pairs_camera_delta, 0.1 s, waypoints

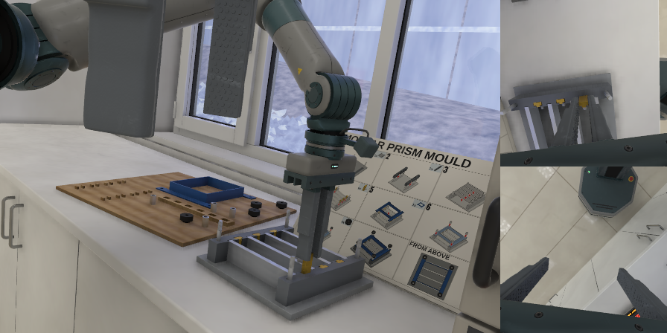R -32 -35 229, -13 97 19, 21 -16 96, 128. L 100 142 751, -12 98 19, -73 4 -68, 17. Base. Camera 361, 13 -97 -19

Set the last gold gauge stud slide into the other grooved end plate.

R: position x=+0 y=+0 z=+0 | L: position x=+0 y=+4 z=+1 rotation rx=+0.6 ry=-0.1 rz=+0.5 grip=-17 | base forward=+0 left=+0 turn_left=+0.0
